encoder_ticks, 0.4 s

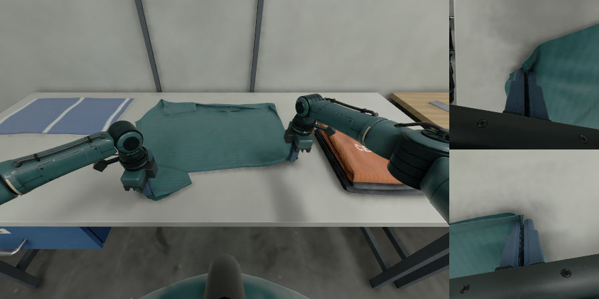R joints 77 22 -89 42 85 -78 -70, 621 -244 841, 0 1 -100, -100 -1 0, 3. L joints 63 46 -75 96 70 -87 -43, 474 233 844, 1 2 -100, 100 -1 1, 2. Torso joints 399. Base. Head 0 42. Camera 114 0 1334, 74 0 -67, 0 -100 0
2928,2301,1035,2527,3017,1156,1248,3,2762,2571,1197,3138,2845,1054,1564,2,399,0,0,2048,2048,2525

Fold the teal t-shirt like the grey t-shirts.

2921,2453,1019,2830,2996,1158,1403,1,2725,2644,1197,3286,2831,1053,1641,0,400,0,0,2048,2048,2523
